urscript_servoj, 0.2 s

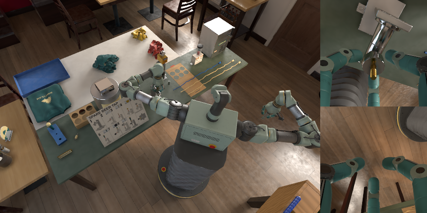R joints 90 85 -77 129 -125 125 91, 318 -408 266, 0 0 -100, 0 100 0, 31, tips 0 -24 147, 20 12 147, -20 12 146. L joints 55 80 -55 120 123 -114 -86, 361 421 181, 0 0 -100, 95 31 0, 39, tips 0 28 146, 24 -13 146, -24 -14 147. Torso joints 398. Base. Camera -533 151 1385, 52 14 -85, 30 -95 3
servoj([1.5682, 1.4862, -1.3373, 2.2502, -2.1878, 2.1799, 1.5861]) # right
rq_move(200) # right
set_thumb([0.000, -0.024, 0.147]) # right
set_index([0.020, 0.012, 0.147]) # right
set_middle([-0.020, 0.012, 0.146]) # right
servoj([0.9550, 1.3904, -0.9544, 2.1005, 2.1445, -1.9927, -1.4983]) # left
rq_move(185) # left
set_thumb([0.000, 0.028, 0.146]) # left
set_index([0.024, -0.013, 0.146]) # left
set_middle([-0.024, -0.014, 0.147]) # left
set_torso([0.398])
set_base([0.000, 0.000, 0.0000])

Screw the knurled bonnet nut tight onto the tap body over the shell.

set_thumb([0.000, -0.023, 0.146]) # right
set_index([0.021, 0.011, 0.146]) # right
set_middle([-0.021, 0.012, 0.146]) # right
servoj([0.9964, 1.3955, -1.0042, 2.1010, 2.1380, -1.9737, -0.9137]) # left
set_thumb([0.000, 0.028, 0.147]) # left
set_index([0.023, -0.013, 0.147]) # left
set_middle([-0.023, -0.013, 0.147]) # left
